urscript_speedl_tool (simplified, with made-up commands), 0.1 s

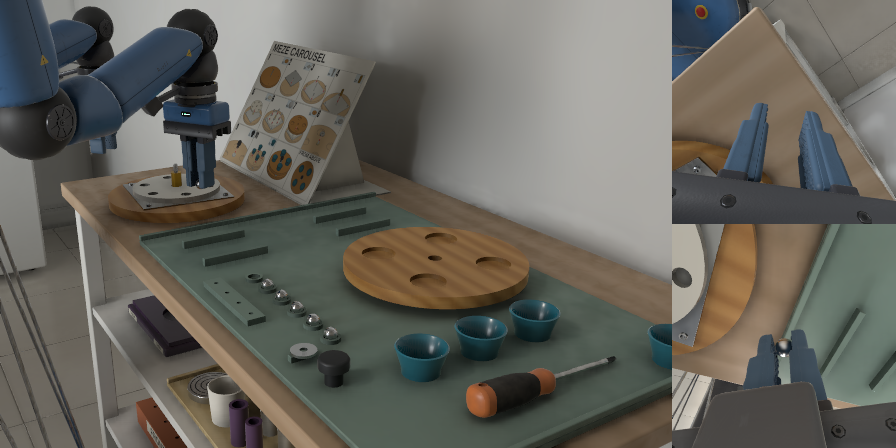R -215 341 1168, 0 100 -1, 88 -1 -47, 14. L -452 357 1454, -1 100 0, 27 0 96, 29. Base. Camera 429, 0 34 94, 100 0 0

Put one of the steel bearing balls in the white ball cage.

right: speedl(in_tool([0.169, -0.201, -0.025, -0.04, 0.07, -0.52]), a=5)
right: rq_move(255)
left: speedl(in_tool([0.000, 0.000, 0.000, 0.00, 0.00, 0.00]), a=5)
left: rq_move(177)
set_base([0.000, 0.000, 0.00])
